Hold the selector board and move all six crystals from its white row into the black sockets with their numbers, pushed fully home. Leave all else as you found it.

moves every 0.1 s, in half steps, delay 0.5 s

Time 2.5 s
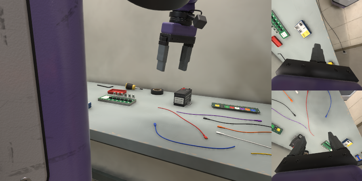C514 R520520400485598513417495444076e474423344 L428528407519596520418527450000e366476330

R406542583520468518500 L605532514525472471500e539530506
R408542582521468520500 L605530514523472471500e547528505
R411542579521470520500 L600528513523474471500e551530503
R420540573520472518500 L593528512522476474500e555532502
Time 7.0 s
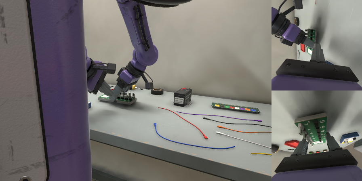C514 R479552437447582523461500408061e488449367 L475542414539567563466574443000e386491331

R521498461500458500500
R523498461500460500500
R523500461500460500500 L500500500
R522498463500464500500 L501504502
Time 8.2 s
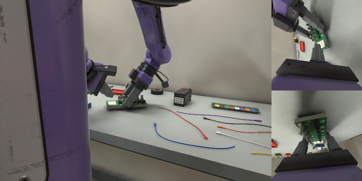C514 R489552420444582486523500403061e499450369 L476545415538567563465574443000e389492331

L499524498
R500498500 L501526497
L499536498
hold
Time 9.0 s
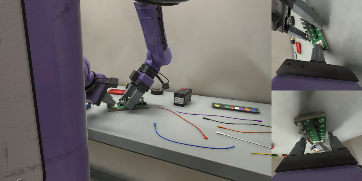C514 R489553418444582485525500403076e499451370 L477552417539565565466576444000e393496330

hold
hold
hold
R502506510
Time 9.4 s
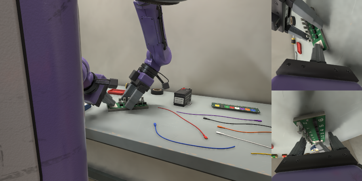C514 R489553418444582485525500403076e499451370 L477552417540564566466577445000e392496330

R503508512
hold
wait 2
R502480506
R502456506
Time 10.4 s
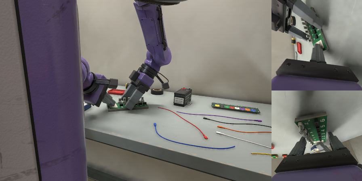C514 R489553419444582485525500403076e499451370 L477552417540564566466577445000e392496330

R518484527498498501460
R516496524498500501477e502514506
hold
R504504511
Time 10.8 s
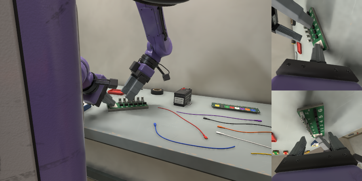C514 R490541420445582486525500403068e497445367 L477552417540564566466577445000e392496330

R501506508500500500500
hold
hold
hold
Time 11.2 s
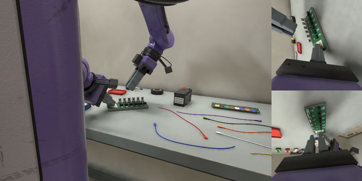C514 R492538423445582485526500403015e497447368 L477552417540564566466577445000e392496330

hold
R497514508
R493526509498498501500
R489534511
R489536511
R493538509
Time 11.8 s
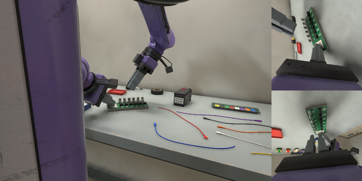C514 R493539423445582485526500403015e497447368 L477552417540564566466577445000e392496330

R497538508
R500534506
R500524506
R502516506
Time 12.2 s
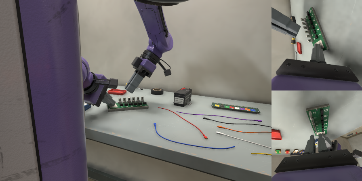C514 R491543424445582484526500404015e497451369 L477552417540564566466577445000e392496330

hold
hold
R502506506500500500485
hold
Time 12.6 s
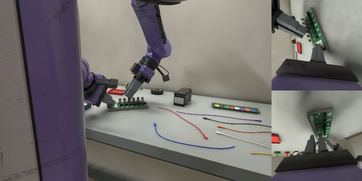C514 R490548425445582484526499404015e497454371 L477552417540564566466577445000e392496330

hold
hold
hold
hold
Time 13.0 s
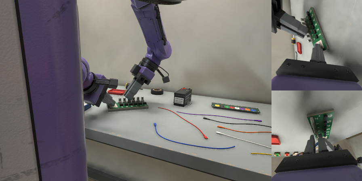C514 R490548425445582485526500404003e497455371 L477552417540564566466577445000e392496330

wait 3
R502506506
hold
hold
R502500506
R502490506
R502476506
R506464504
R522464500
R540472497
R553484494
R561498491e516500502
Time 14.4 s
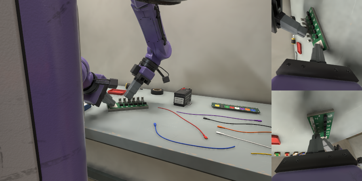C514 R490547425445582485526500404003e496453370 L477552417540564566466577445000e392496330

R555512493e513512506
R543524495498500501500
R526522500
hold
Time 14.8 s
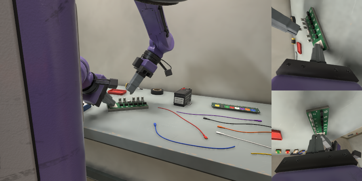C514 R494540423445582485526500404003e498448369 L477552417540564566466577445000e392496330

R504508505
hold
hold
hold
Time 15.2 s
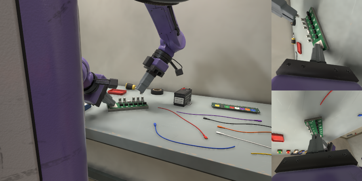C514 R503542421444582485526500404003e501450370 L477552417540564566466577445000e392496330

hold
R506512504
R510520504
R510526504
R506526504
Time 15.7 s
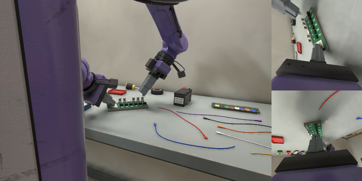C514 R504542421445582485526500404003e501451370 L477552417540564566466577445000e392496330

R502522506
R502518506
R502518506
R502520506
R500522506
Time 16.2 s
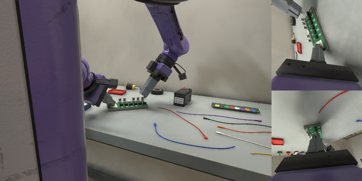C514 R505546421445582485526500404003e502453370 L477552417540564566466577445000e392496330

R502524506
hold
hold
hold
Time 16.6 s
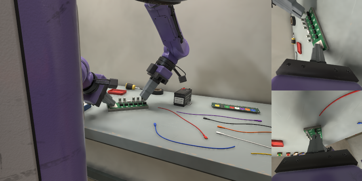C514 R505547421444582485526500403003e502454371 L477552417540564566466577445000e392496330

R502512506
R502508506499500498512
hold
R500506506500500500500
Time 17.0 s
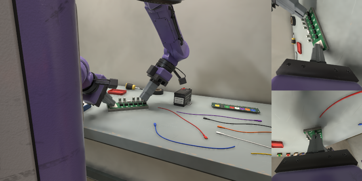C514 R505548421444582485526500403003e503455371 L477552417540564566466577445000e393496330

hold
R500502506
R500488506
R501474508
R497470520
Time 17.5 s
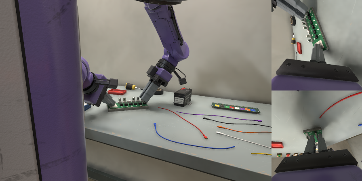C514 R505549421445582485526500403015e502455371 L477552417540564566466577445000e392496330

R494478533
R492494544
R490510545e494542511
R494526533e494546511
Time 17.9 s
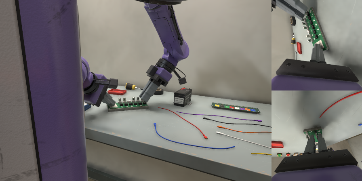C514 R505546421444582485526500403015e502453371 L477552417540564566466577445000e392496330

R497534519
R499534509
R500526506
R502518506
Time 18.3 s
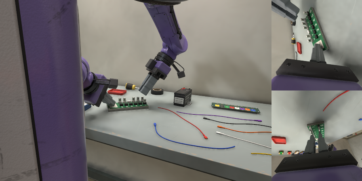C514 R504543426445582485526500404015e502456371 L477552417539564566466577445000e392496330

hold
hold
R500506506498500501485
hold
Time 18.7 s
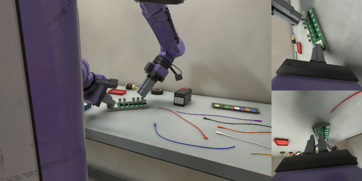C514 R503548428444582485526500404015e501461372 L477552416539564566466577445000e392496330

hold
R502506506500500500500
hold
hold
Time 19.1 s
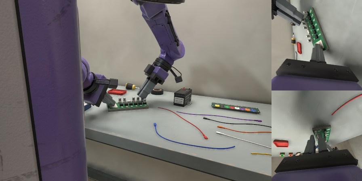C514 R503549428444582485526500403015e502462373 L477552416540564566466577445000e392496330

hold
R502498506
R502488506
R502474506
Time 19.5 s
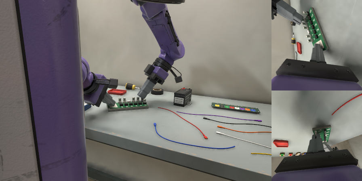C514 R503549428444582485526500404003e502462373 L477552416540564566466577445000e392496330

R501464502
R497464486
R491472471
R489490461
R490506463
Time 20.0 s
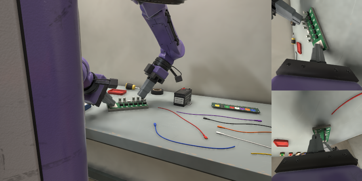C514 R503546428444582485526500403003e501460372 L477552416540564566466577445000e392496330

R495514476
hold
hold
hold
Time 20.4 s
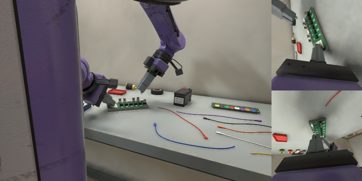C514 R502540423444582486526501403003e498452370 L477552416540564566466577445000e392496330

R502518506
R502530506
R502536506
R500532506
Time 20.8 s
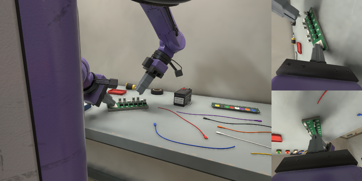C514 R501541419444582485526500404003e496450369 L477552416540564566466577445000e392496330

R500524506
R500520506
R502518506
R502520506
R502522506
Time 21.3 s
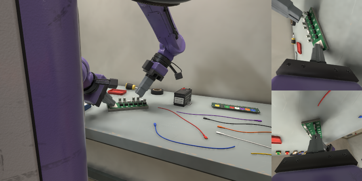C514 R501546419444582485526500404003e496453370 L477552416540564566466577445000e392496330

R502524506
hold
hold
hold
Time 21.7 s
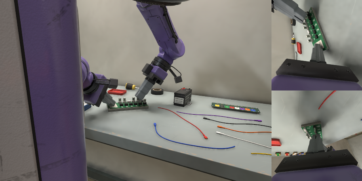C514 R501547419444582485526500403003e497454370 L477552416540564566466577445000e392496330

R502512506
R502508506497500499512
hold
hold
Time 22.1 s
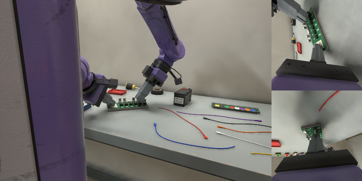C514 R501549419444582485526500403003e497455371 L477552416540564566466577446000e392496330

hold
R500500504
R495486504
R485472506
R459468510
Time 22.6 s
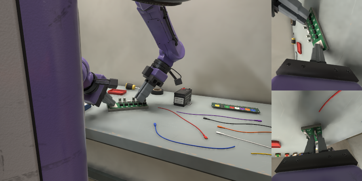C514 R501549420444582485526500403015e497455371 L477552416540564566466577445000e392496330

R434478518
R414494522
R412510523
R433526516
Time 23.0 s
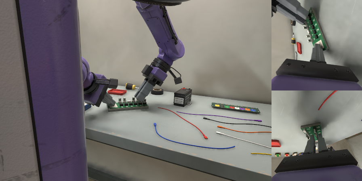C514 R499545419445582485526500403015e496453370 L477552416540564566466577445000e392496330

R461534511
R487534505
R498526505
hold
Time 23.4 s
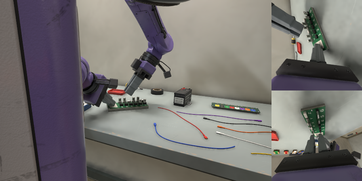C514 R485544422445582485526500404015e488452368 L477552416540564566466577445000e392496330

R502510506500500500500
hold
R502506506500500500485
hold
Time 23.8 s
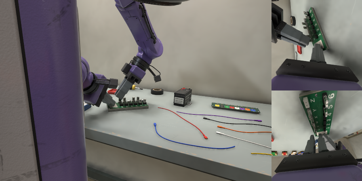C514 R482548422445582485526500403015e486455369 L477552416540564566466577445000e392496330

hold
hold
hold
hold
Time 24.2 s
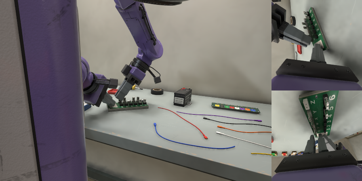C514 R482548422445582485526500403003e486455369 L477552416540564566466577445000e392496330

R500498506
R500488506
R500474506
R504464505
R523462499
R545464495
R562476492
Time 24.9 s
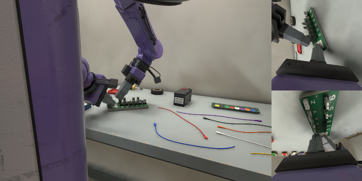C514 R482548422445582485526500404003e485455368 L477552416540564566466577445000e392496330

R567492490
R561504491
R547506494
R528506500
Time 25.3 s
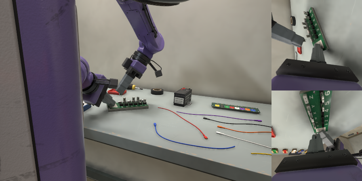C514 R486539421445582485526500403003e486449367 L477552416540564566466577445000e392496330

R514506503
hold
hold
hold
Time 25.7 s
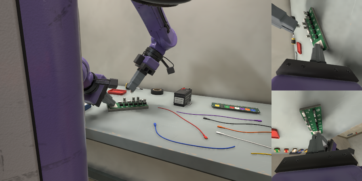C514 R496539418445582485526500403003e491447367 L477552416540564566466577445000e392496330

R500524506
R500540506
R500548506
R502542506
R502530506
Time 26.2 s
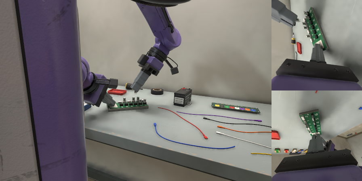C514 R497539418445582485526500403003e492447367 L477552416540564566466577445000e392496330

R502522506
R500518506
R500520506
R500522506e508506503
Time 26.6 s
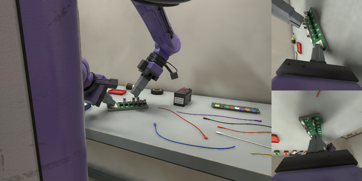C514 R497545418445582485526500404003e493451369 L477552416540564566466577445000e392496330

R502524506
hold
hold
hold
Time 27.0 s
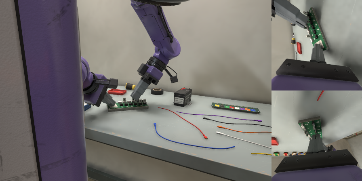C514 R497547418445582485526500404003e493453370 L477552416540564566466577445000e392496330

R500512506
R500508506499498498512
hold
R500506506
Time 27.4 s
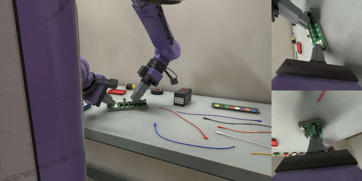C514 R497549418444582485526500403003e494453370 L477552416540564566466577445000e392496330

R501504504498500501500
R502500506
R503488507
R504472511
R506470521
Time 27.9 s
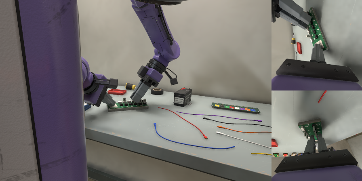C514 R497549418445582485527500404015e494454370 L477552416540564566466577445000e392496330

R509478537
R509496550
R509510550
R509526537
